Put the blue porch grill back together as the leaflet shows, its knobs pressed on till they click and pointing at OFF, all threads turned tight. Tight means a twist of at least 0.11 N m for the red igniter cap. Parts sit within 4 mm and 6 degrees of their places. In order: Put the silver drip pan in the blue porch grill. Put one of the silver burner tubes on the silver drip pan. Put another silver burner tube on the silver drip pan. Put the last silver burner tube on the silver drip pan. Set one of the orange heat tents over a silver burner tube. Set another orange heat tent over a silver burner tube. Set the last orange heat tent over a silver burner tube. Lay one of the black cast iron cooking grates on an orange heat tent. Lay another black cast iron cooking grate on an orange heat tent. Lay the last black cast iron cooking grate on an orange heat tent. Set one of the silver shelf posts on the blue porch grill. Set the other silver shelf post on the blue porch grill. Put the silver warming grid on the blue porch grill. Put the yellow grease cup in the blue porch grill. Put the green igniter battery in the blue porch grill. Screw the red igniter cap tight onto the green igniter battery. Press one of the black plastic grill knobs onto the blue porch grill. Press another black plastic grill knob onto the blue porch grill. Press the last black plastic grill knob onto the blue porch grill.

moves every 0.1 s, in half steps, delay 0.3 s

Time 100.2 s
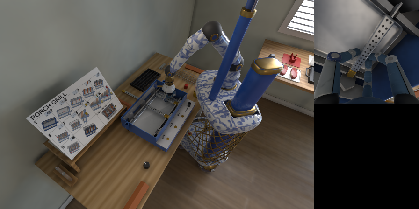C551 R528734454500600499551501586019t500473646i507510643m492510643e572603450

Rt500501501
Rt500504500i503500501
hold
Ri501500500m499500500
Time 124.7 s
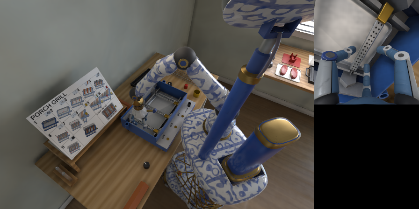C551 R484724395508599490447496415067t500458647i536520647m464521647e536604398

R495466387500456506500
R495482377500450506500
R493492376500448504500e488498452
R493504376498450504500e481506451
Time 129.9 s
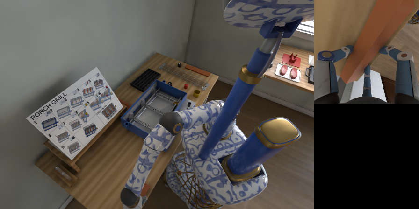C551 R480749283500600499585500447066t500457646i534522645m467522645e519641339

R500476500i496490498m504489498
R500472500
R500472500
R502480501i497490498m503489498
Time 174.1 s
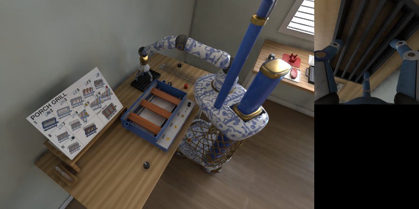C551 R482746521500600500419500558121t500431647i560534647m441534647e546643490

Rt500506500i496498500m504498500
hold
Ri496498500m504498500
Rt500498500i496498500m504497500
Ri500499500m504497500
Ri501500500m504497500
Rm504497500
Rm504497500
Rm505497500
Rm505496500
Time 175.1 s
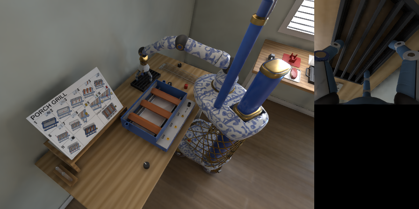C551 R482746522500600500419500558112t500433647i556533647m449531646e546643490

hold
Rm505496501
hold
Rt500502500m501498501
Rt500514501i484491501m515489500
Rt500527499i468482498m530480495
Rt500536496i459476492m541474488
Rt500537496i470477493m532474489
Rt500544492i478474491m525471488
R499498502t500541493i486473492m515470491
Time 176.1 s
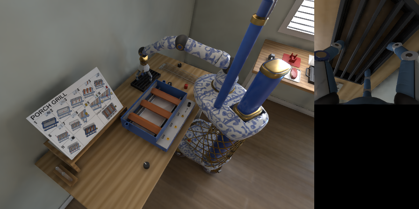C551 R482746521500600500419500558093t500436647i542530647m461530646e546643490

R497498501t500541494i487472493m514469491
R497498501
Ri489472494m512469492
R499498502i490472494m511468492
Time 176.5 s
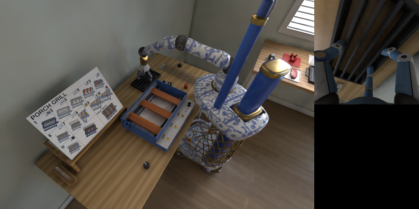C551 R482746522500600500419500558083t500435646i532528646m471528645e546643490

R499498502i491471494m510468492
R499498502t500542495i492471494m509468492
R499498502i494471494m508468492
R499498502
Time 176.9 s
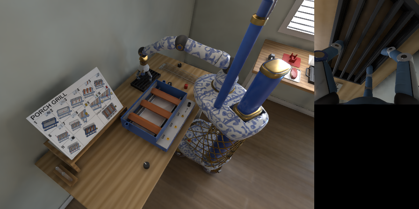C551 R482746522500600500419500558083t500434646i533527646m471527645e545644490

R499498502i495471494m506467492
R500498500i496471494m506468493
hold
hold
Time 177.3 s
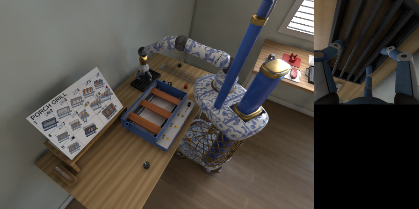C551 R481746522500600500419499558083t500433645i534525646m471525645e545644490

hold
hold
R503496499
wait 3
R500494500
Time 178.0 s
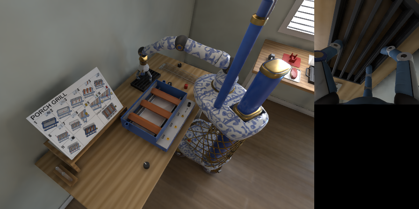C551 R481746522499600501419499558083t500432645i534525646m471525645e545644490

R500490500
R500488500
R503484499
R503480499
R500478500
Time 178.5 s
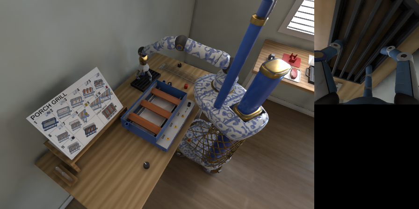C551 R481745522500600500419500558083t500432645i534525646m471525645e546643490

R500470500
R502468501
R503476499
R501486498
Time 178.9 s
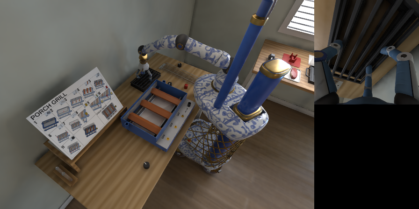C551 R481742522500600500419500558083t500432645i534525646m471525646e546641490

hold
hold
hold
hold
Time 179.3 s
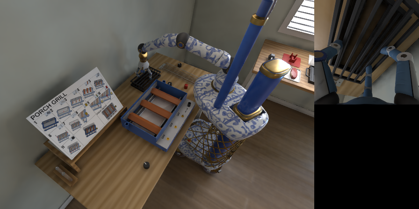C551 R481739522500600500419500558083t500432645i534525646m471525646e547639489

hold
R502464501
R502432501
R503408499
R502402496499498497500
R510406482499490497500
R522416464498478499500
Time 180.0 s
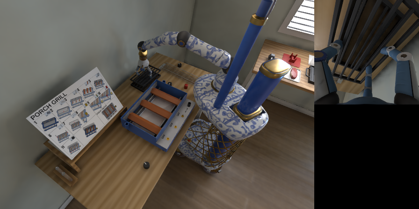C551 R481730522500600500419500558083t500432645i534525646m471525646e549632488

R533440440498462499500
R542464424498452499500
R545478417498448499500
R548480416498446499500
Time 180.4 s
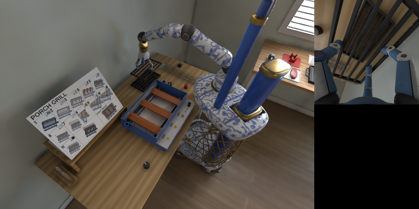C551 R484712517499600500412499548083t500432645i534525646m471525646e555618484

R547482418500446500500
R546484420501448498500t500545496i496472494m507468492e536456465
R540486430499456497500e530466469
R533488442499464497500
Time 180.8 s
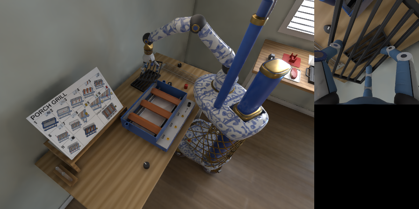C551 R494708499498600500401498510083t500432645i534525646m471525646e564604477

R532490444499464497500
R535490437499460497500
R540490425498454499500
R544488421500450500500
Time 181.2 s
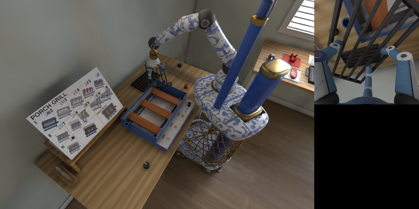C551 R502707485498600500402498478083t500432645i535524646m471525646e570597471

R546488420500448500500
R547488418501446498500
R545490417501446498500
R543494423500450500500
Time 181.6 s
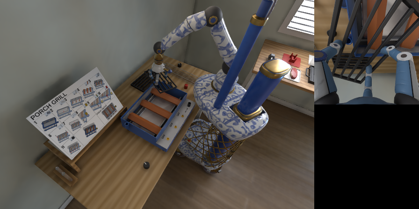C551 R511705469497600500416497445083t500432645i535524646m471525646e578591467

R531514446500466500500
R519532471501482498500
R506528490
R502514496501498498500
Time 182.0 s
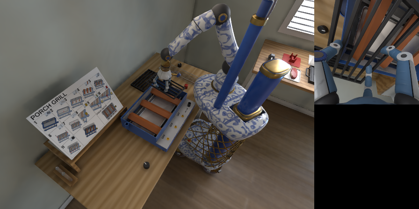C551 R521705452497600499443497418083t500432645i535524646m471525646e582588463

hold
hold
R500494500500500500500
hold
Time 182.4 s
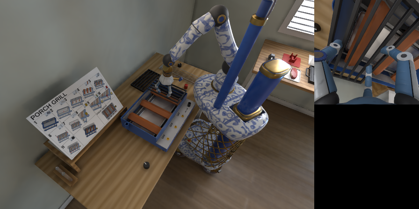C551 R522711449498600499447498415083t500432645i535524646m471525646e579590463

hold
hold
hold
hold
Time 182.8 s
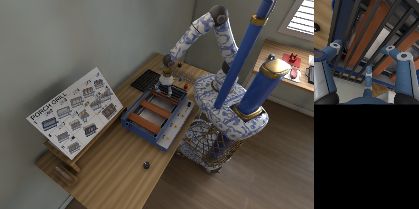C551 R522711449497600499447498415083t500432645i535524646m471525646e579590463

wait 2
R503504499500500496500
R502512494499502491500
R502514496499502493500
R503514499
R499506502
R497500503
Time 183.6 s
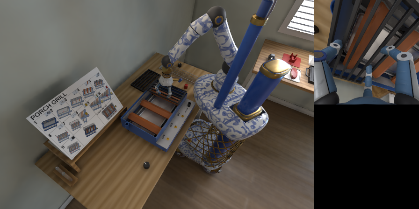C551 R522714449501600498446499416083t500432645i535524646m471525646e576592463

R493496506
R492496508502500501500
R494500504503500503500
R495504502504498506500
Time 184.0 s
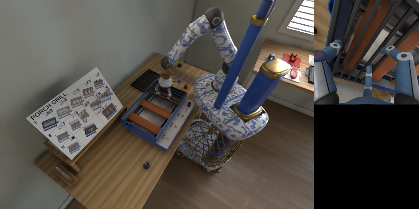C551 R522716449502600497446499416083t500432645i535524646m471525646e575593464

R498506504504498506500
R502506505504500506500
R505508504
R504506502502498501500
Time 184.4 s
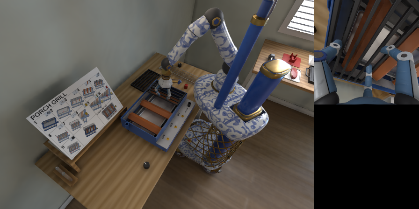C551 R521717449498600499446498416083t500431645i536524646m472524646e574593463

R502502501
hold
hold
R501502503t500524501i494490498m505485497
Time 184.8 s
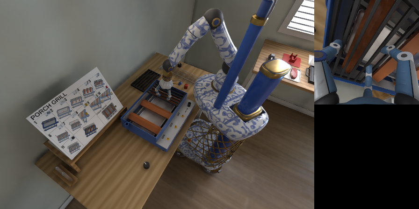C551 R522719450497600500446498416083t500431645i535524646m472524646e574593462

Rt500499500i499500500m500500501
Ri501500500m499500500
Rt500498500i502499500m498499500
Rt500499500i503499500m497499500
Rt500498500i504500500m497500500
Rt500496500i514504500m486504500
Rt500494501i524508500m471508500
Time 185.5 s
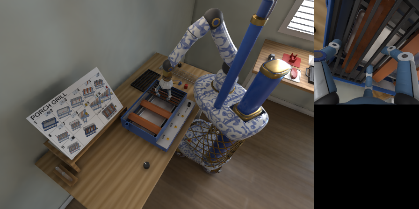C551 R522719450497600500447499415088t500428645i536526646m471527646e574593462

Rt500494501i527510499m464511498
Rt500495501i516507499m480506499
Ri509507498m489504498
Rt500494498m495504499
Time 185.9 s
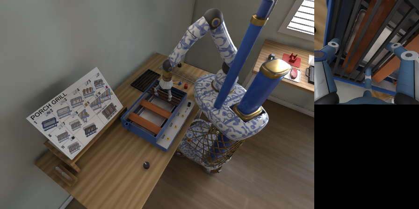C551 R522719450497600501447499415117t500426647i556530647m446532647e574593462

Rt500493497i504507498m496504499
Rt500491497
Rt500501499i499504500m503502501
R500500500t500510500i488497501m514495502
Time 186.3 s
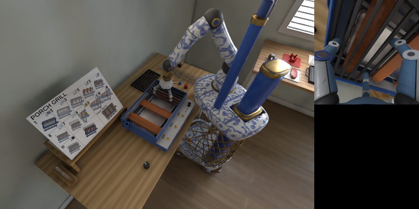C551 R522719450497600501447499415125t500427647i561531647m437533646e574593462

R502500501t500520501i476491501m526489502
Rt500526501i468484499m532483499
Rt500516501i484490500m517489500
R501500503t500515500i497492499m504491499
Rt500511500i507494499m493493499
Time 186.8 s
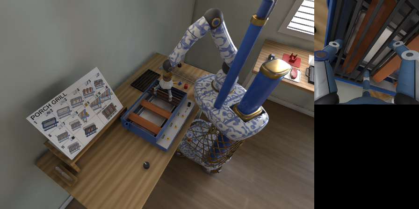C551 R522719450497600501447499415102t500434647i547529648m453530648e574593462

R501500503t500508500i510495499m490494499
R501498503t500506500i510497499m490496499
Rt500505501i509498500m491497500
Rt500504501i507499500m493498500
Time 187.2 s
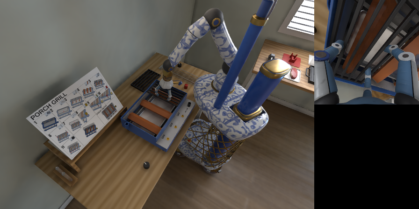C551 R522720450497600501447499415097t500434647i543529648m458530648e574593462

Rt500503501m495498500
R502500501t500503500
Rt500502500i502499499m497498499
hold
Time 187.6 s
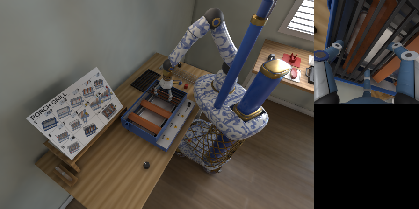C551 R522719450497600500447499415106t500434647i550530647m451531647e574593462

Rm497498500
Ri502499500
R499482502m498499500
R499450502t500501500
R488436523500516500500i500499500
R465448563498544499500i502502500m497502500
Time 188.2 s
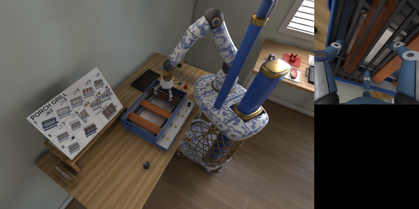C551 R522718451497600501447499415111t500434647i554531647m447532647e575593462

R447472597498564499500t500496500i505504500m494504500
R440494609498572499500m495503500
R438508613500574500500
R438518613500574500500e446542525
